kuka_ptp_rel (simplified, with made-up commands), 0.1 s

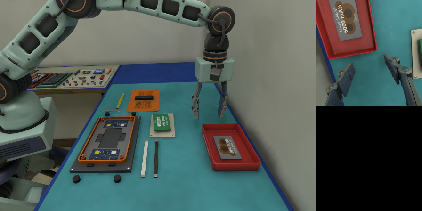R joints 20 49 -6 57 5 74 -97, 620 -254 64, 1 0 -100, -95 32 -1, 70. Torso joints 221. Base. Camera 288 -663 400, 30 80 -52, 93 -38 -4

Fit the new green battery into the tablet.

PTP_REL {A1 0.07, A2 0.04, A3 0.02, A4 -0.06, A5 0.03, A6 0.03, A7 -0.06}
SET_base({forward -13.3, left 7.8, turn_left 0.00})
